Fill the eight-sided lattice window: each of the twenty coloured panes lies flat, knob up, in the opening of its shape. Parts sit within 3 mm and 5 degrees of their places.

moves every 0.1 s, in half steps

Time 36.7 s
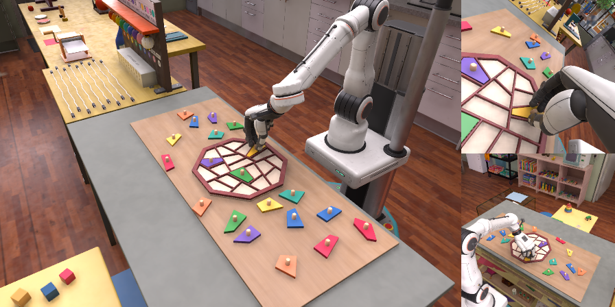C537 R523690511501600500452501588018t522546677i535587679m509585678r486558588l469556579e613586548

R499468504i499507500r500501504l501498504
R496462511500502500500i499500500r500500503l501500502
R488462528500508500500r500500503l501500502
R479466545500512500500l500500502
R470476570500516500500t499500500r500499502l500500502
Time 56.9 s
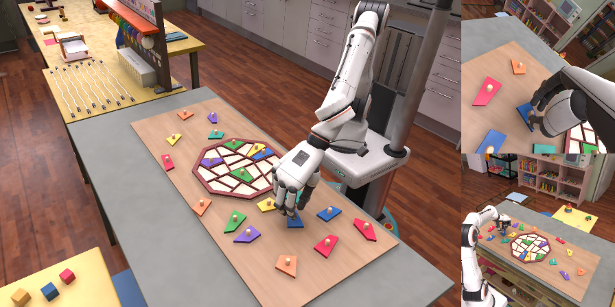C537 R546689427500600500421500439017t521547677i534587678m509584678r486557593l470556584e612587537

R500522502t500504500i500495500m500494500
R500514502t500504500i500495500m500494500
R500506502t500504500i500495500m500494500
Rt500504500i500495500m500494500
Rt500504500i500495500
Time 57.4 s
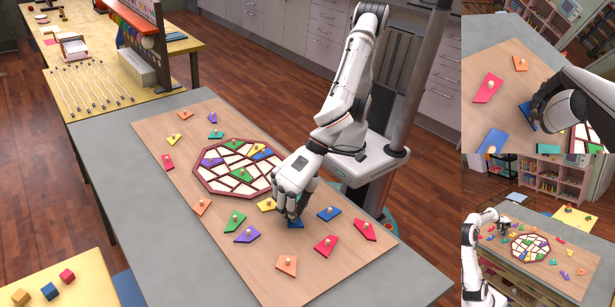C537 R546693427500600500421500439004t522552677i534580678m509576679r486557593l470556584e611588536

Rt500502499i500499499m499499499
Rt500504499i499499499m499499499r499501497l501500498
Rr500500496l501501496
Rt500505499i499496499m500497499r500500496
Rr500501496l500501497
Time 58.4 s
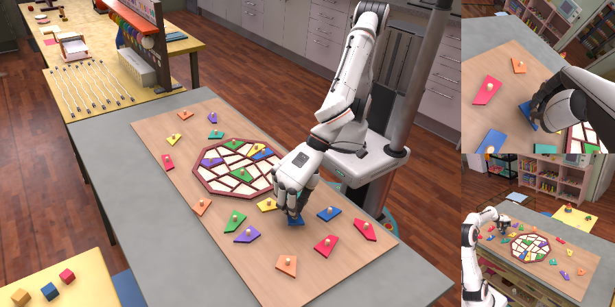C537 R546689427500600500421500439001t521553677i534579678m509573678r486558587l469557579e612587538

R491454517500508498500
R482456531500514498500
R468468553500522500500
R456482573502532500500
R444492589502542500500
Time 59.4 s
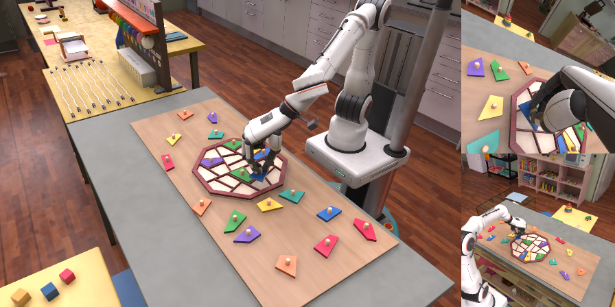C537 R521679466501600499400501499001t521553677i534579678m509573678r486559586l469557578e616586549

R432500609504552501500
R433500607504552501500
R439502596506546501500
R448508582506538503500
R462514560504528503500
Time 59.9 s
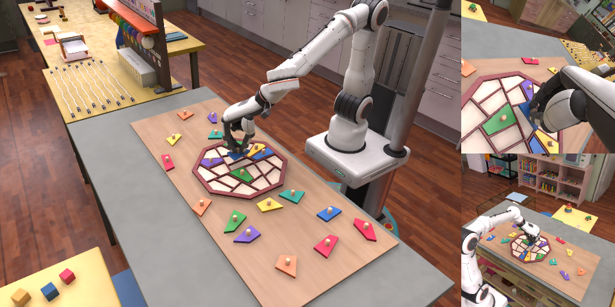C537 R505680492501600500409501541001t521553677i534579678m509573678r486559586l469557578e612586547

R476522542504520501500
R488526522504510501500
R494528509
R499522504
R500512502
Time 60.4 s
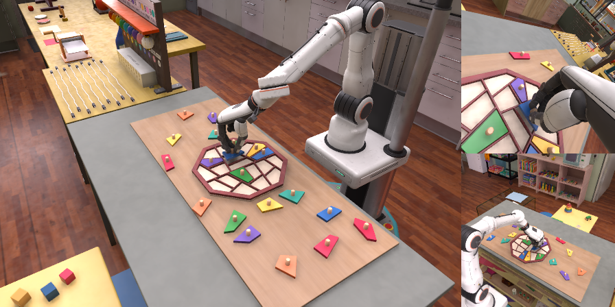C537 R501686498501600501413501549001t521553677i534579678m509573678r486559586l469557578e609587545

hold
R502502500
hold
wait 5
R502498500
hold
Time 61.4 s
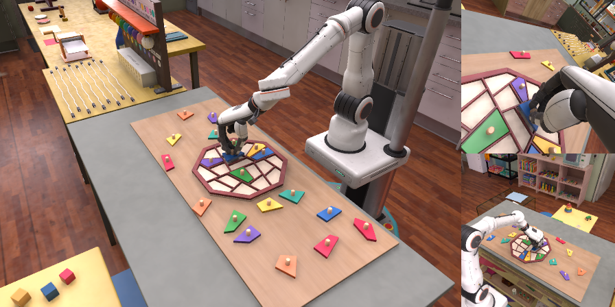C537 R501687498501600501413500549001t521553677i534579678m509573678r486559586l469557578e609587545

hold
hold
R502502502500502500500
R503508505500502502500
R504512503
R502514502
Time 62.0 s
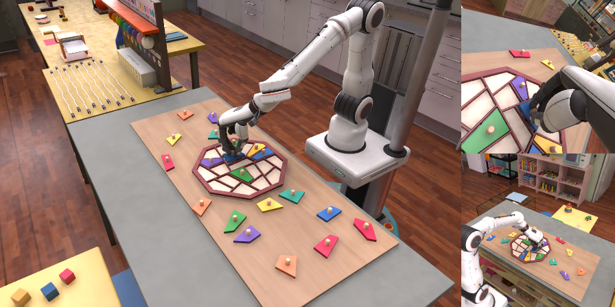C537 R502689498500600501413500550001t521553677i534579678m509573678r486559586l469557578e609587545

R500512502
R500510502
hold
R502502500
hold
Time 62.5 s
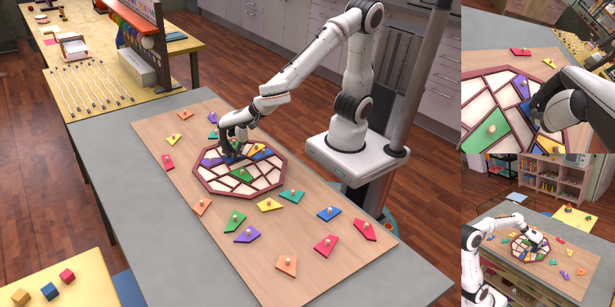C537 R502691498500600501413500550001t521553677i534579678m509573678r486559586l469557578e608587544

hold
Rt501503499m501500500
Rt500501500i500499500m501500500
R500500502t500499500i500501500m500501500
Rt500499500i500501500m499501500
Rt500498500i500502500m499503500
R502496500t500498500i500503500m500503500
R502488500t500494500i500506500m500508500r500500501l500500501
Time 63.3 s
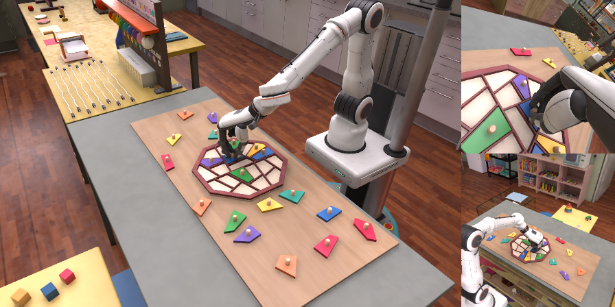C537 R502691498500600501413500550006t521551677i534582678m509576678r486559586l469557578e608587544

R500480502t500491500i500509500m500514500r500500503l500500502
R497468506t500494500i500506500l501498504
R493460513500502500500r500500503l501498504
R485460528500504500500r499500503l501499503
R473466546500504500500l500500502
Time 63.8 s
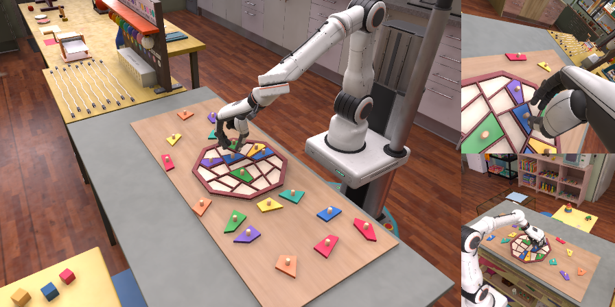C537 R500683501500600501414499551024t521543677i534589678m509589678r486558591l470555583e610587546

R457476567500508500500r500499502
R445488587500510500500r500499502
R434496601500512500500l501500501
R431498607500512500500
R428498610500512502500
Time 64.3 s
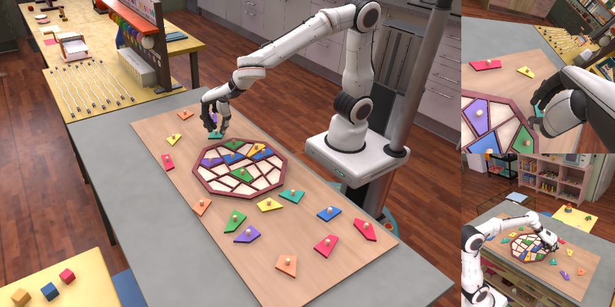C537 R485680524502600500419501558025t521543677i534589678m509589678r486557593l470555585e605587547

R430500613502514502500
R430500611502514502500
R428500609502514502500
R428502610504512503500
R430508611504512503500
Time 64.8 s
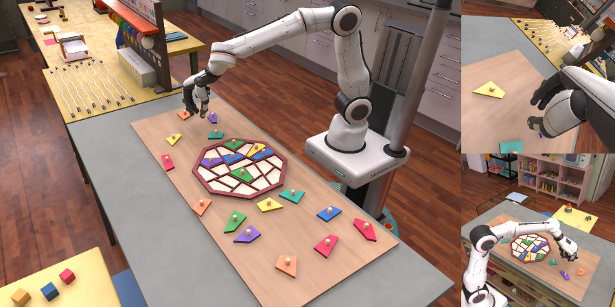C537 R465680554502600500426502568025t521543677i534589678m509589678r486557593l470555585e591591549

R436516600501512504500
R442520591501512504500
R456520569502508502500
R470520549502506502500
R483516527
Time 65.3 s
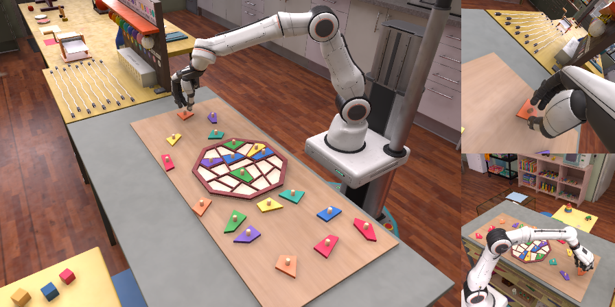C537 R451686576502600499433502574025t521543677i534589678m509590678r486557593l470555585e577597553

R492510511504502503500
R498504502
hold
hold
hold
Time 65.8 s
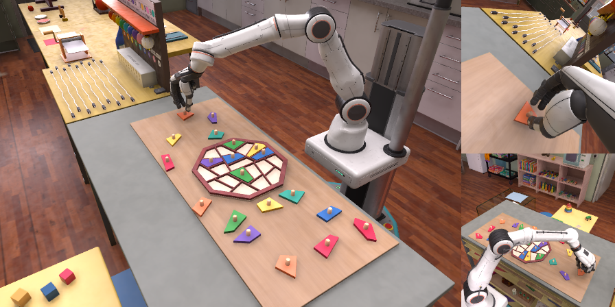C537 R450687578501600500433501574025t521543677i534589678m509590678r486557593l470555585e575597554

hold
hold
R504496499
hold
hold
hold
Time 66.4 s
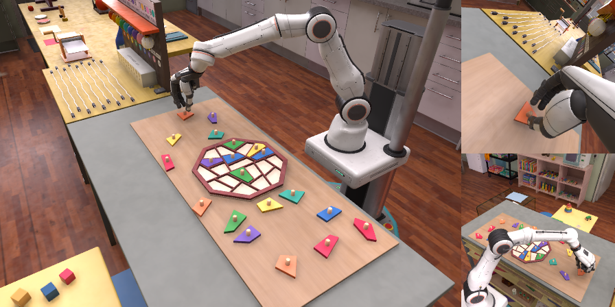C537 R450687577501600500433500574025t521543677i534589678m509590678r486557593l470555585e576597554

R502510498t500504500i500496500m500497500
R503520496t500506500i500494500m500495500
R502524498t500506500i500494500
R500518500500500502500t500505500i499494500m500495500
R502512500t500505500i499494500m500495500
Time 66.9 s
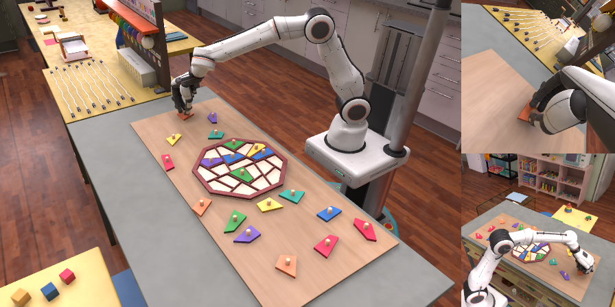C537 R450692577501600500433500574010t521551677i534582679m509583678r486557593l470555585e575598554

R502506500t500505500i500494500m500495500
R502500500t500505500i500493500m500495500
Rt500501500m500495500
Rt500503499i499498499m500499499
Rt501505498i499498498r500500497l500501497
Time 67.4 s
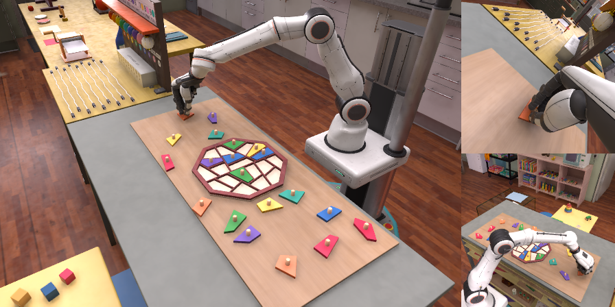C537 R450693577500600500433500575003t521553677i534576679m509579678r486557593l470555585e574598554

Rt501508498i500497499m500498499r500500496l501500496
Rr500500496l501500496
Rt500505499i499496499r500501496l501501497
hold
R502490500
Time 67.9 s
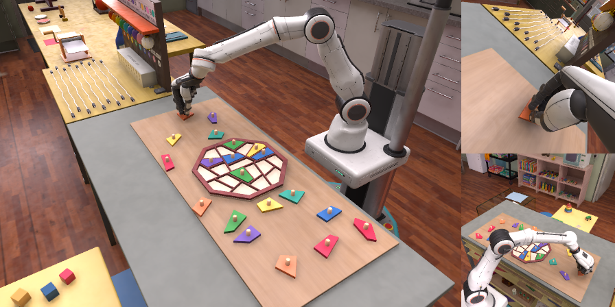C537 R450693577500600500433500574001t521555677i534576679m509579678r486558587l470557579e574598554

R502480498r500500498l500500499
R502466498
R505456495500498500500
R509452485500494500500
R516456470500488500500
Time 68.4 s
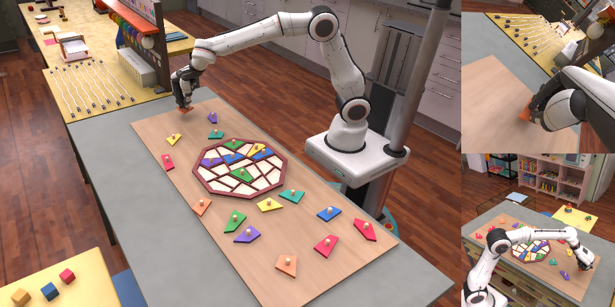C537 R451683575500600500431500572001t521555677i534576679m509579678r486558586l470557578e577596553

R526468448500478500500
R534480429500470500500
R542490408500462500500
R548496399498456500500
R551498392498452500500
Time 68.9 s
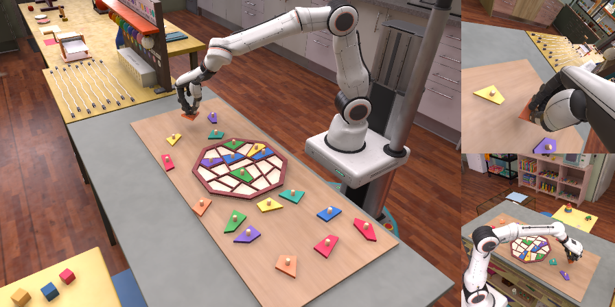C537 R460680555500600501413500549001t521555677i534576679m509579678r486558586l470557578e591590550

R551498392498452500500
R552498390498454500500
R552498390496454499500
R551498392496452499500
R549500393496454499500
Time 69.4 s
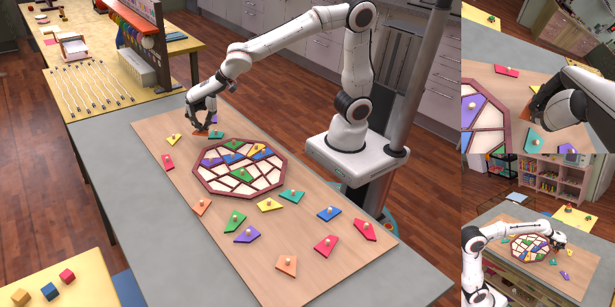C537 R474680522499600501400499503001t521555677i534576679m509579678r486558586l470557578e604587549

R542502406496460499500
R538506418496464497500
R530514441496474497500
R518520461496482499500
R510524481
